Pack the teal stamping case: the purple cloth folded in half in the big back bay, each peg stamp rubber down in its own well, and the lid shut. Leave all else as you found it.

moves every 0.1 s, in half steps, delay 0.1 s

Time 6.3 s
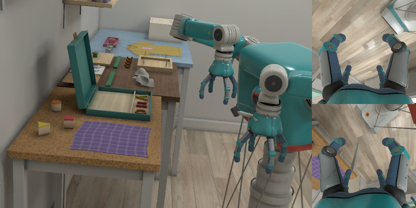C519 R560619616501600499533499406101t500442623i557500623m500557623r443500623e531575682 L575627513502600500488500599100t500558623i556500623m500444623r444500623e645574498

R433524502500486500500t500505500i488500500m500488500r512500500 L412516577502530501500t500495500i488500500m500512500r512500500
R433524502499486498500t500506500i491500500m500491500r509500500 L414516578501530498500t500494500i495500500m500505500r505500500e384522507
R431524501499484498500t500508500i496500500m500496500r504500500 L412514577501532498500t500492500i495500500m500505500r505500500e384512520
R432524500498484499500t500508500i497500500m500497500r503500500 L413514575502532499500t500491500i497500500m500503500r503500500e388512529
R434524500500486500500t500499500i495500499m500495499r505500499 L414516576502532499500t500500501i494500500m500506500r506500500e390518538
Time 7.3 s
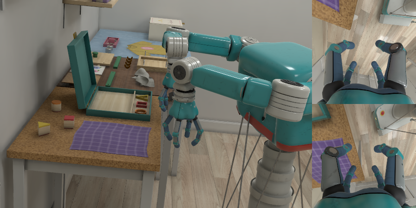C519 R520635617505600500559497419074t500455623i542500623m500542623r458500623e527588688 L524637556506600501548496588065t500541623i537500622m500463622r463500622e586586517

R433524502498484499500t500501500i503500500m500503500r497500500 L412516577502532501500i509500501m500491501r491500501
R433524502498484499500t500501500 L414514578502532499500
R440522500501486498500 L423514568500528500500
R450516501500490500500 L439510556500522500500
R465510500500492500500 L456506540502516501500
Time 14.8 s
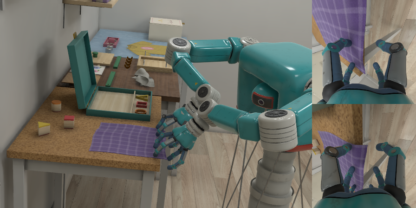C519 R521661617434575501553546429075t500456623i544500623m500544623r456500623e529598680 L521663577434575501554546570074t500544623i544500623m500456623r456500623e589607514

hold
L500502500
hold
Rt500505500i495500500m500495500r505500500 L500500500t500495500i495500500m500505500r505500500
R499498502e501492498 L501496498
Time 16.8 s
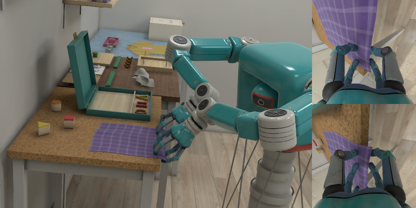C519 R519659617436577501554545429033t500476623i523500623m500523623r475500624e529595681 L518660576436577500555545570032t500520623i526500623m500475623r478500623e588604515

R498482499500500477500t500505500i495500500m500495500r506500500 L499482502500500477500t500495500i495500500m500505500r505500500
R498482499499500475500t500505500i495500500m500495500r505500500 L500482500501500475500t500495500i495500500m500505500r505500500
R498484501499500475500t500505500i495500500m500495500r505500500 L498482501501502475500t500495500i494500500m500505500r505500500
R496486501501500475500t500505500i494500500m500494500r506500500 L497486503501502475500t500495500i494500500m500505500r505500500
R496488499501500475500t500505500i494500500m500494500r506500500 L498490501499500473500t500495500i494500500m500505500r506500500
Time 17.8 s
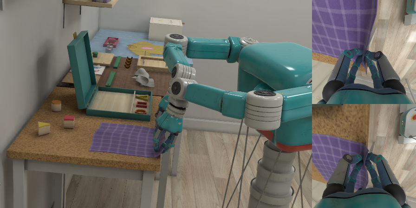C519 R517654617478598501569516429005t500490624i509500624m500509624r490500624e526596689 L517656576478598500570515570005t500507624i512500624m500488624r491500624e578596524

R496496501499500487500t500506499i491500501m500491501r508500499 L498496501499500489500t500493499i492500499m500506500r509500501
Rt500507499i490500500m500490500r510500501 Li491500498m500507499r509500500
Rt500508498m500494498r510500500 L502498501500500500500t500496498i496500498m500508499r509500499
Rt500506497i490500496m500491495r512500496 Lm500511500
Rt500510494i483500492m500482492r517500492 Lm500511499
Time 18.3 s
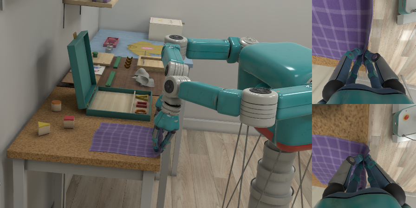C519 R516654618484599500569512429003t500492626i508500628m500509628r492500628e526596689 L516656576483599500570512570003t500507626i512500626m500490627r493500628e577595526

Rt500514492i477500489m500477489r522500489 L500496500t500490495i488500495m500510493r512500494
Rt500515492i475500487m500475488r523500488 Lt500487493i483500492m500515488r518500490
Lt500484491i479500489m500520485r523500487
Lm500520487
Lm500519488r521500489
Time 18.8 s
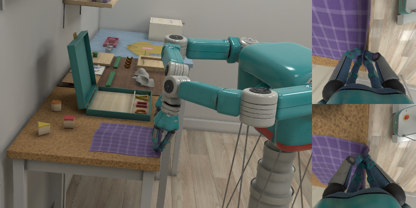C519 R516654618483599500569512429001t500492625i507500628m500507628r493500628e526596689 L516656576483599500570512570002t500507625i511500625m500491626r494500627e577595526

R502494501 L502494501
R502480499e504514499 L502480501e502490501
R502464499e508518500 L502464501e506478502
R502458501e511510499 L502458501r521500488e505472504
R499466502e511508499 L502466501e505478504
R500482500e509518496 L501482498
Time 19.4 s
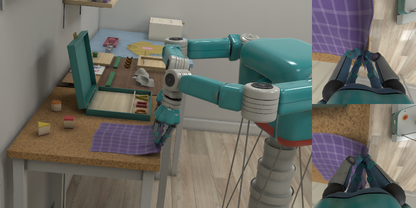C519 R516646617483599500569512429001t500492625i507500628m500507628r493500628e528599689 L516648577483599500570512570002t500507625i511500625m500491626r494500627e578590527

Re505520495 L502496499
hold
hold
hold
hold
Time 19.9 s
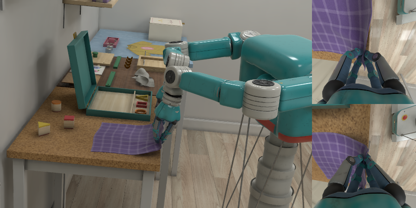C519 R516646617483599501569512429001t500492625i507500628m500507628r493500628e529601689 L516648576483599500570512570002t500507625i511500625m500491626r494500627e578590527

R502494501 L501492502
R503476503500498500500 L505474504500498500500
R504456507499494502500 L510454507499494502500
R506436510499492502500 L516434511499490502500
R507426510499490502500e492448512 L519422514499490502500
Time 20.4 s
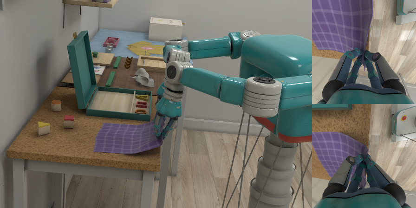C519 R517640618483598500571512431001t500492625i507500628m500507628r493500628e528597690 L518641577482598499568513572002t500507625i511500625m500491626r494500627e578585526

R507422512499488502500e493436517 L521416514499490502500
R506422514499488502500e496440515 L523416515499488502500
R508422515499488502500e499432518 L524418517499488502500
R510424517499488502500e500438521 L528422520499488502500
R511422520499486504500e502440521 L533422524499486504500
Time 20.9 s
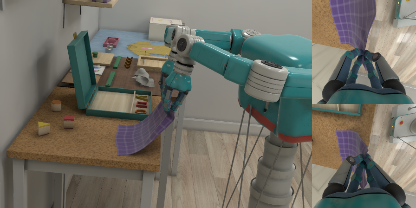C519 R518620622481598497578513439001t500493625i507500628m500507628r493500628e527579695 L523620581481598497560514579002t500507625i511500625m500491626r494500627e579573527

R512424522501484504500e505440526 L536426527499484504500e500478508
R514426525501482504500e507444527 L540428528499482504500e503460513
R513430527499482504500e508456529 L543434531499480504500e504452514
R515432529499482504500e511450534 L545434533499482504500
R515436527499482504500e514448533 L543440533499484504500e507450521
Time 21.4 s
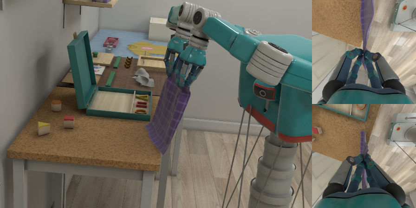C519 R521600628478597493586516452001t500493625i507500628m500507628r493500628e529565702 L533601589477597493545517588002t500507625i511500625m500491626r494500627e580562531

R513448520499486504500 L537452525499486504500e512448516
R508462515499490502500 L526464518499490502500e511460511
R504480507 L512482510500494500500
L503492503
R502498501499500502500
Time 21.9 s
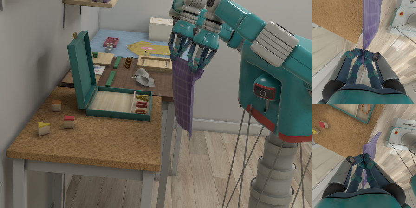C519 R524591632477597490590518460001t500493625i507500628m500507628r494500628e531560706 L540592594476597490536518591002t500507625i511500625m500491626r494500627e582554534

R502498501
hold
hold
hold
hold
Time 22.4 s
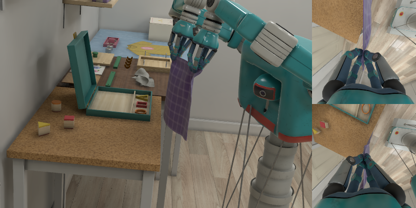C519 R523591632476597490590518460001t500493625i507500628m500507628r494500628e531560706 L540592593476597490536518591002t500507625i511500625m500491626r494500627e582554534

hold
hold
Rr522500488
Rr522500488
Rr522500488
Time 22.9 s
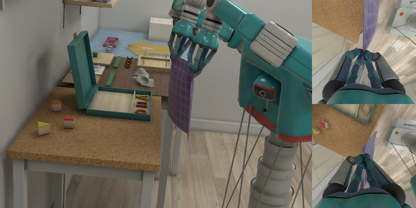C519 R523591632476597490590518460001t500493625i507500628m500507628r494500628e531560706 L540592593476597490536518591002t500507625i511500625m500491626r494500627e582554534

Rr522500488 B503500496
Rr522500488 B508500486
Rr522500488 B515500472
Rr522500488 B522499460
R499498504r522500488 L499498504 B528497450
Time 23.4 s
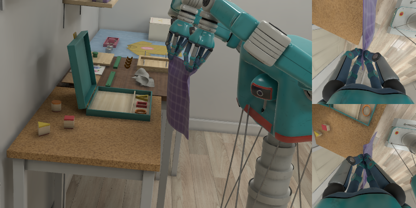C519 R519590636475597491588518456001t500493625i507500628m500507628r494500628e530560711 L533592597476597491541518589002t500507625i511500625m500491626r494500627e568554536

Rr522500488 B533496444
Rr522500488 B537493441
Rr522500488 B541491442
B544489445
B546487446
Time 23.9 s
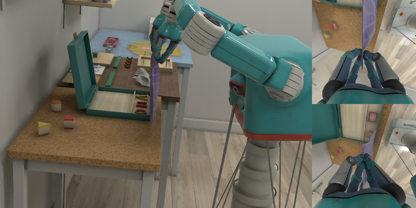C519 R502591663474597498573518434001t500493625i507500628m500507628r494500628e532560733 L505592621474597498563518575002t500507625i511500625m500491626r494500627e521554554

B545486445
B544483447
B542481452
L500498500 B540479457
B536477464
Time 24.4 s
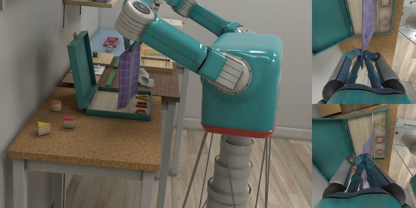C519 R488591693475597505552518416001t500493625i507500628m500507628r494500627e536560752 L479592652475597505582518555002t500507625i511500625m500491625r494500627e477554583

B532476473
B528474483
B522473493
L503496497 B516472504
hold
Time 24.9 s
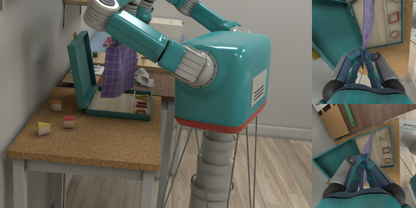C519 R484591712476597509538518409001t500493625i507500628m500507628r495500627e540560761 L469592673476597509589518542002t500507625i511500625m500491625r495500627e458554601

hold
R502496494
hold
hold
hold
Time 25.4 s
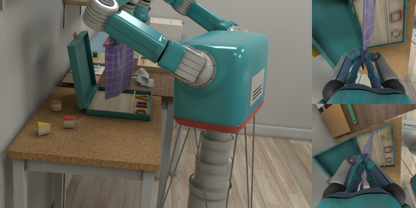C519 R481591709475597508542518411001t500493625i507500628m500507628r495500627e535560760 L468592670476597508587518545002t500507625i511500625m500491625r495500627e460554597

hold
hold
hold
hold
B500500500
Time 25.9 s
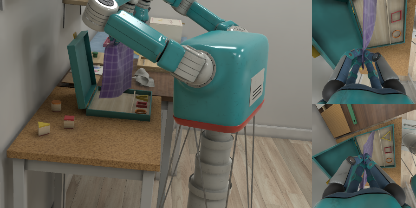C519 R481591709476597508541518411001t500493625i507500628m500507628r495500627e536560760 L468592670476597508588518545002t500507625i511500625m500491625r495500627e460554597

hold
hold
R499498498 L499498498
R495500496 L497500497500498500500
L504496495
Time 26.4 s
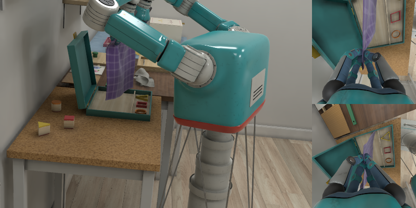C519 R481591709476597508541518411001t500493625i507500628m500507628r495500627e536560760 L468592670476597508588518545002t500507625i511500625m500491625r495500627e460554597

L505494497
R504496501
L499500502
L502498501500502500500
L504496501
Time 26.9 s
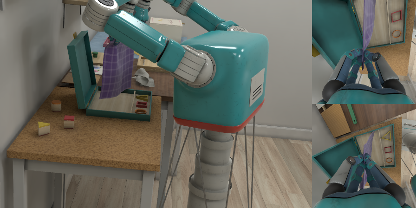C519 R481591709476597508542518411001t500493625i507500628m500507628r495500627e535560760 L468592669476597508587518545002t500507625i511500625m500491625r495500627e460554597

R504498501
hold
hold
hold
R502496499
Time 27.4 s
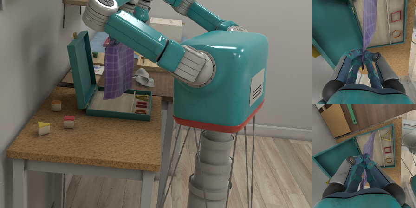C519 R481591709475597508542518411001t500493625i507500628m500507628r495500627e536560760 L468592669476597508588518545002t500507625i511500625m500491625r495500627e460554597

hold
hold
hold
hold
hold
